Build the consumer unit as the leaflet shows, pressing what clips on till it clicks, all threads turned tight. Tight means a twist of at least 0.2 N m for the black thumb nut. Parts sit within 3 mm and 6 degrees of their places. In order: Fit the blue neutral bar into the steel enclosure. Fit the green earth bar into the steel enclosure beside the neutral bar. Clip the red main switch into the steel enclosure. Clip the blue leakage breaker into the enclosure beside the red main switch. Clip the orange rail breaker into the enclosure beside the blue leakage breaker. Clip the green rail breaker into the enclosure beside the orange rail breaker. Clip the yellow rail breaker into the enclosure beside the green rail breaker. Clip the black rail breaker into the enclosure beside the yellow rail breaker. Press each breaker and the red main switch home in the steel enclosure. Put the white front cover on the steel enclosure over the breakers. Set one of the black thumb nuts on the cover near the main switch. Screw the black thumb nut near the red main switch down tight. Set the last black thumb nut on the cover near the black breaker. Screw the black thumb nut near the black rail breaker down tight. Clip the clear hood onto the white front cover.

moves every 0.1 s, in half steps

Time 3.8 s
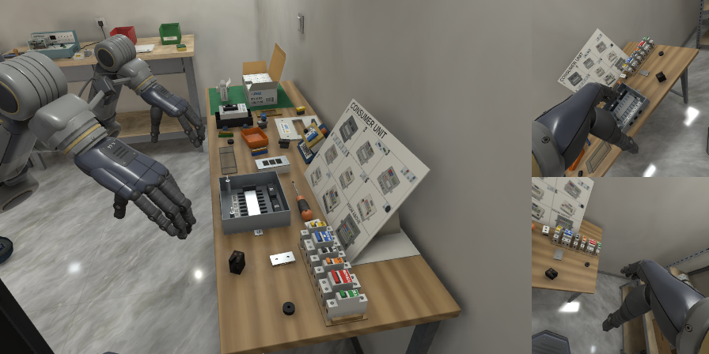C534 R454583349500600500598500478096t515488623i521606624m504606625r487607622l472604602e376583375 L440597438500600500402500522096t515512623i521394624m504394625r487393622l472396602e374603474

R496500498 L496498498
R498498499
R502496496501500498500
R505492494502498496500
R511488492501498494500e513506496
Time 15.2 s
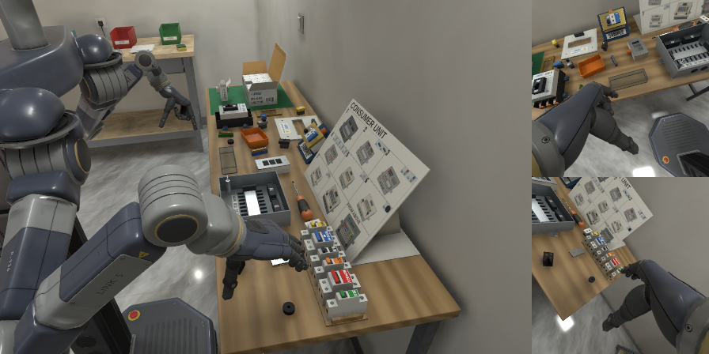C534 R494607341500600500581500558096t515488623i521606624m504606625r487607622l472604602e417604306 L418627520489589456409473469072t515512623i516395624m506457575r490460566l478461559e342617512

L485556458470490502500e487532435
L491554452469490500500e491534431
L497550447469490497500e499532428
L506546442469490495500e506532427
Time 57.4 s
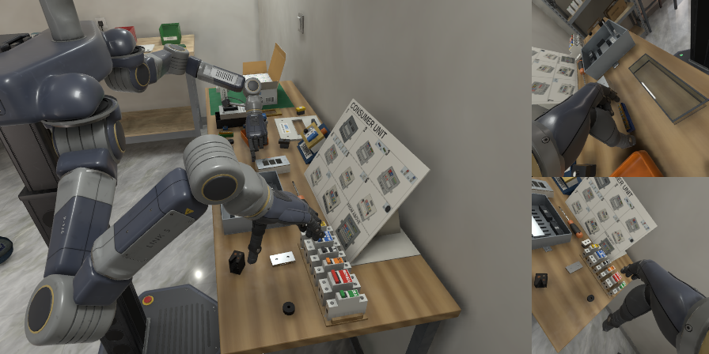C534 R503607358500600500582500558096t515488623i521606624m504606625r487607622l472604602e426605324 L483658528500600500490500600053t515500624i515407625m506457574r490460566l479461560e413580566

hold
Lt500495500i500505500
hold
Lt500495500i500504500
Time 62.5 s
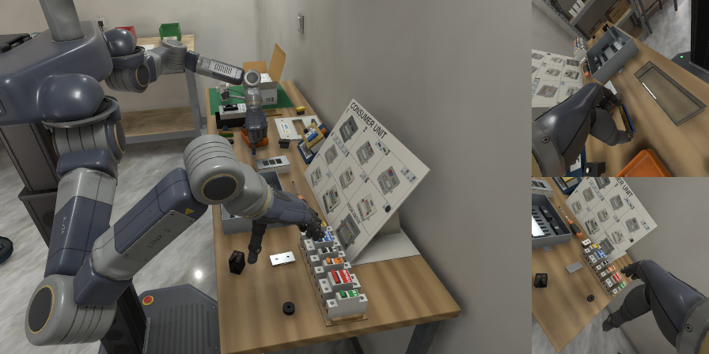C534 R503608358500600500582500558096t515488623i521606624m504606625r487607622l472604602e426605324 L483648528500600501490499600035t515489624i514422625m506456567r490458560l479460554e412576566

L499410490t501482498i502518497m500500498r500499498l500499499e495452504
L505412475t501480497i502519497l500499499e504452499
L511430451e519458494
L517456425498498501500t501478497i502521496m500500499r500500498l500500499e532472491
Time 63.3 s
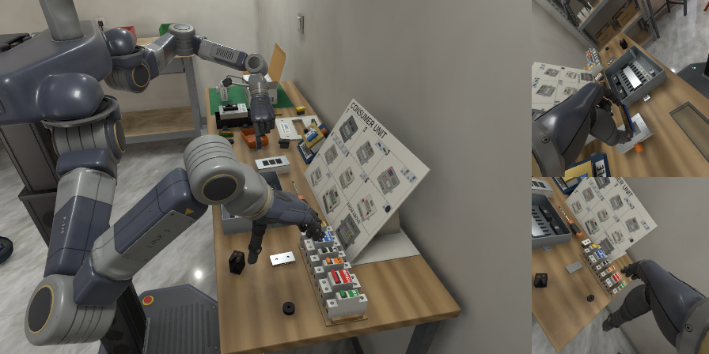C534 R503608358500600500582500558096t515488623i521606624m504606625r487607622l472604602e426605324 L490630498499600501487499599035t515489624i516421625m506455563r490458557l478459552e424562563

L522498400499496498500e563490469
L523498398499496498500e568492463
L523502401e569492457
L523508407500496500500
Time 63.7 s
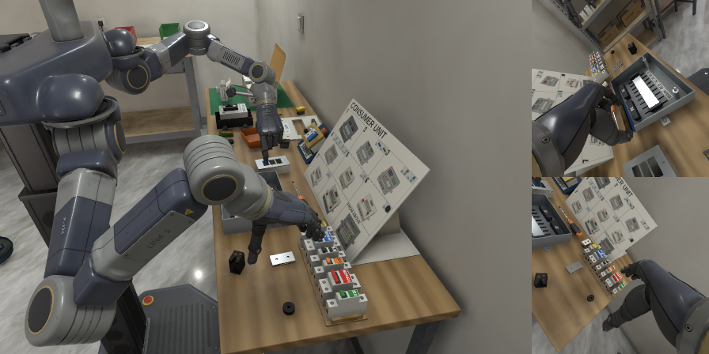C534 R503608358500600500582500558096t515488623i521606624m504606625r487607622l472604602e426605324 L496631476499600501485499599035t515488624i516421625m506455563r489457556l478458551e439560554

L517524422
L510544447
L505554472499498498500e529528478
L501548492
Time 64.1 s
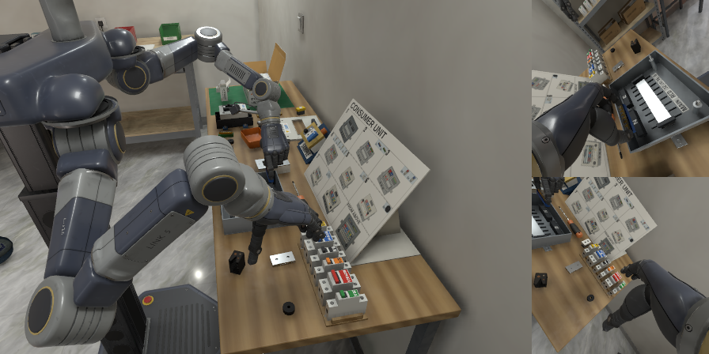C534 R503607358500600500582500558096t515488623i521606624m504606625r487607622l472604602e426605324 L499640465499600501483499599035t515488624i516421625m506455563r489457556l478458551e449564547

L497534500
hold
L498502501
hold
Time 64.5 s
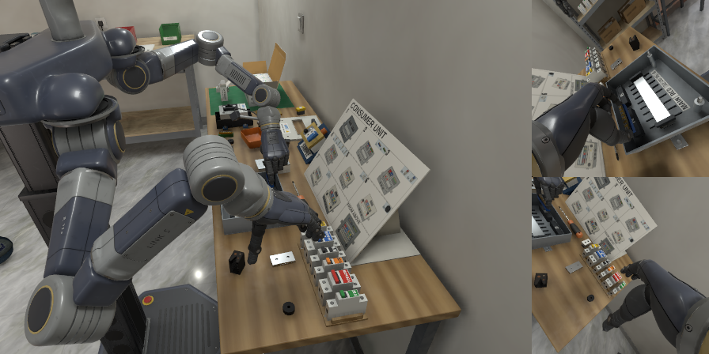C534 R503608358500600500582500558096t515488623i521606624m504606625r487607622l472604602e426605324 L498644465499600500483500598035t515488624i516421625m506455563r489457556l478458551e450566547

hold
Lt503477497
hold
hold
hold
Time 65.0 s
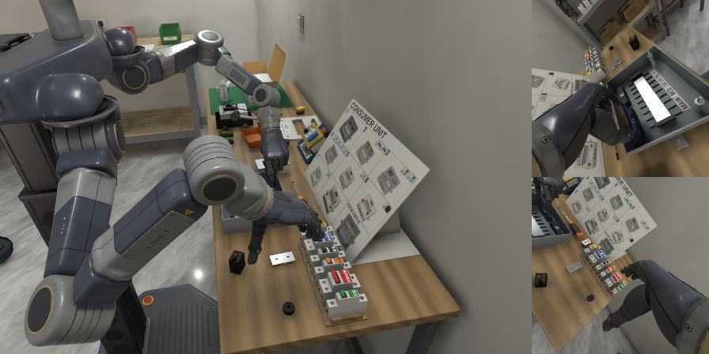C534 R503608358500600500582500558096t515488623i521606624m504606625r487607622l472604602e426605324 L498643465499600500483500598035t516488625i516421625m506455563r489457556l478458551e450566547

hold
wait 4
L501508502502502499500
L507516502500502497500
L504520502
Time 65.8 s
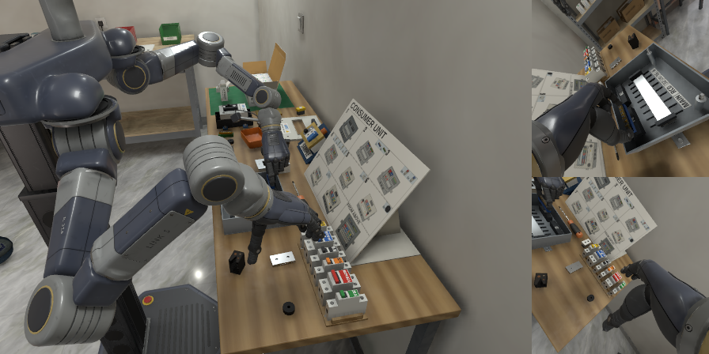C534 R503608358500600500582500558096t515488623i521606624m504606625r487607622l472604602e426605324 L499645465500600501484499599035t516488625i516421625m506455563r489457556l478458551e450568546

L500520500
L497518500
L498516501
L498514501e503502497
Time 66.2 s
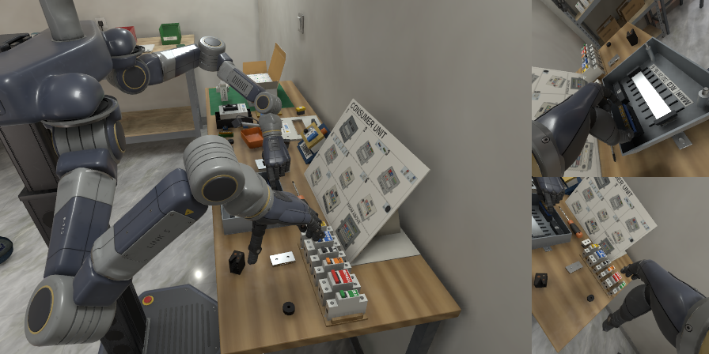C534 R503608358500600500582500558096t515488623i521606624m504606625r487607622l472604602e426605324 L500650465500600500484500599035t516488625i516421625m506455563r489457556l478458551e450571546

L498512501e503500497
L498512501t500477496
L497520503
L497526503
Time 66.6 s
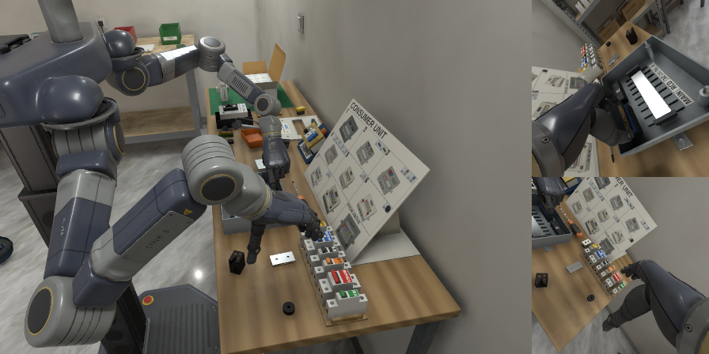C534 R502607358500600500582500558096t515488623i521606624m504606625r487607622l472604602e426605324 L500651465501600500483500599036t516489624i516422625m506455563r489457556l478458551e451571545

L498532504
hold
L498530504
hold
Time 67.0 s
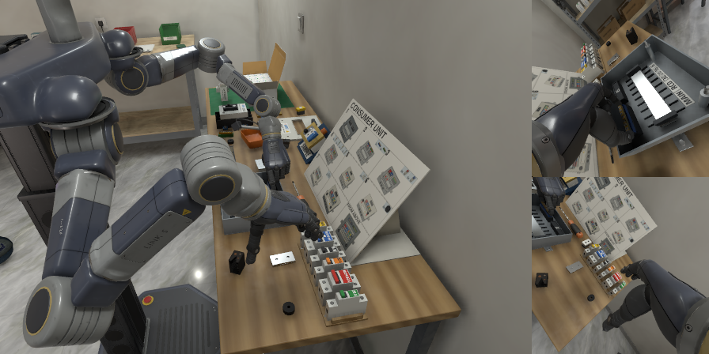C534 R502607358500600500582500558096t515488623i521606624m504606625r487607622l472604602e426605324 L500651465501600500483500599036t516491624i516423625m506455563r489457556l478458551e451572545

hold
L498520507
L498510507
L498502504
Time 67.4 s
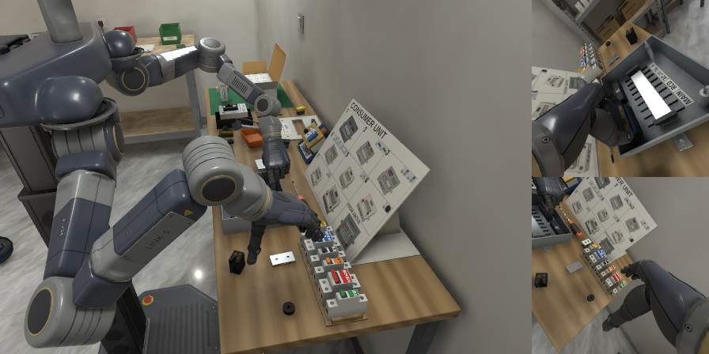C534 R503608358500600500582500558096t515488623i521606624m504606625r487607622l472604602e426605324 L500651465500600500484500599036t516490624i516423625m506455563r489457556l478458551e451572545

L498494504
L498494504
hold
Lt500478497i501523495
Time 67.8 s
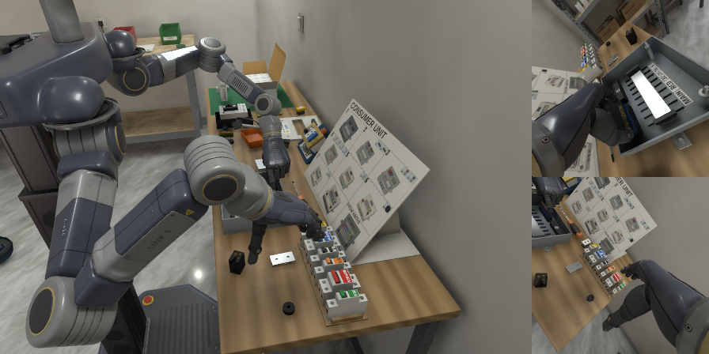C534 R503608358500600500582500558096t515488623i521606624m504606625r487607622l472604602e426605324 L500651465500600500484500599035t516489624i516422625m506455563r489457556l478458551e451572546

hold
Lt500483498i501517497
Lt500494500i501506500
Lt500501500i501499500
Lt500502500i501498500
Lt500503500i500497500
Lt500504500i500497500
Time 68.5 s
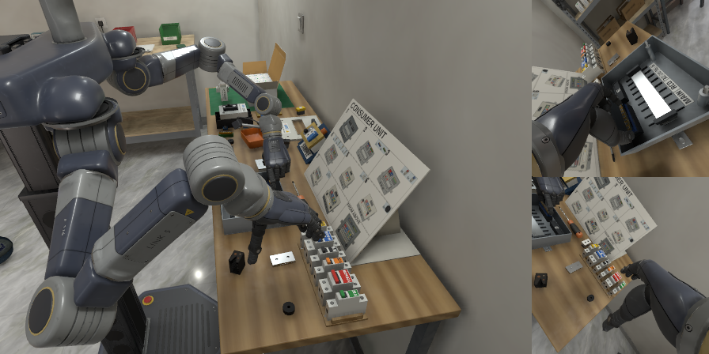C534 R503608358500600500582500558096t515488623i521606624m504606625r487607622l472604602e426605324 L500650465500600500484500599040t516491624i516419625m506455563r489457556l478458551e451571546

Lt500506500i500491500m500501505r500502503l501502503
Lt499505500m500501506r500501503l500501503
Lt499503500i499495500m500500506r500502506l500501504
Lm500500506r500500504
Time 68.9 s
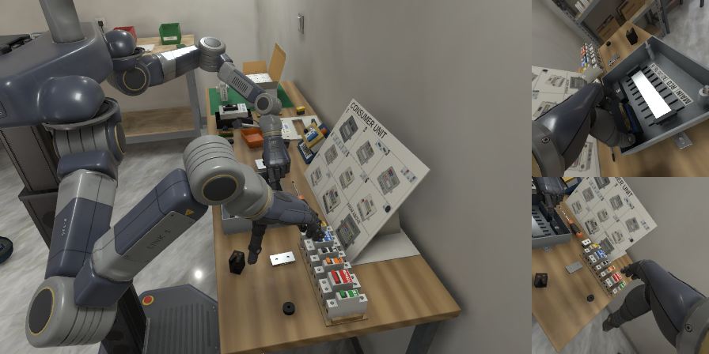C534 R503608358500600500582500558096t515488623i521606624m504606625r487607622l472604602e426605324 L500650465500600500484500599049t515497624i516410626m506456568r490459560l478459554e451571546

Lm500501505r500500502
Lt500499500m500501504r500500502l501502503
Lm500500502
Lr500500502l501501503
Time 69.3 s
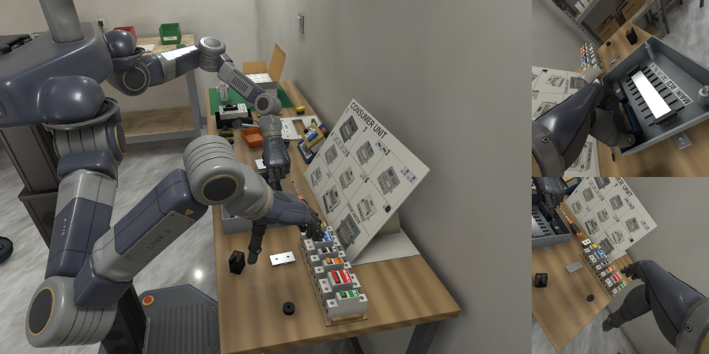C534 R503608358500600500582500558096t515488623i521606624m504606625r487607622l472604602e426605324 L500650465500600501484500599049t515497624i515410626m506457574r490459563l478461557e451571546

Lr500500502
hold
Le494524505
Lr500501501e487556509
Le482574507
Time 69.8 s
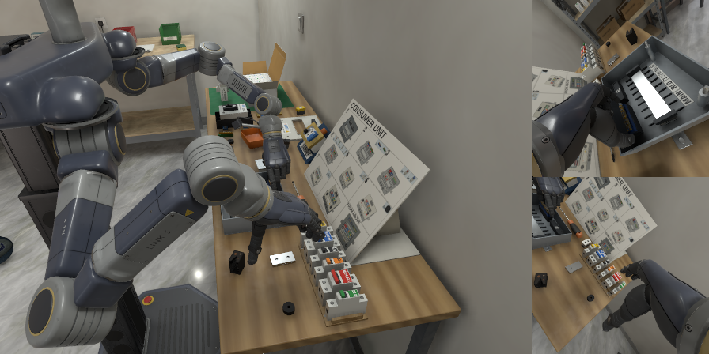C534 R503608358500600500582500558096t515488623i521606624m504606625r487607622l472604602e426605324 L500650465500600500484500599049t515497624i515410626m506456574r490459566l478461559e449577547

Le480576504
Le480578496
Le482576489
L498498501e482578482
